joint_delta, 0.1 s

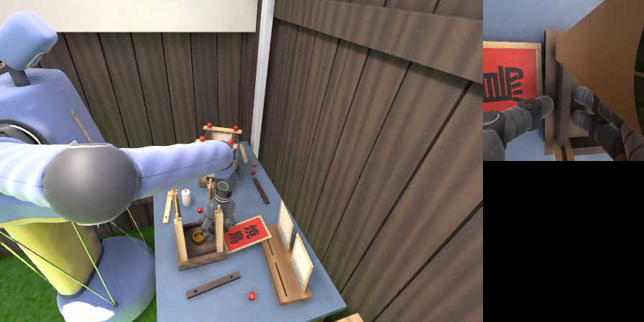R joints 115 32 -126 111 -67 19 -31, 678 -186 839, -14 -4 -99, -95 -27 15, 22, tips 0 -24 177, 15 21 178, -15 21 178. Torso joints 590. Base. Camera 735 -776 1626, 4 80 -60, 100 -1 5

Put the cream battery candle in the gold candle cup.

R500500500500500500500502t500498500i500502500m500502500 B500500500
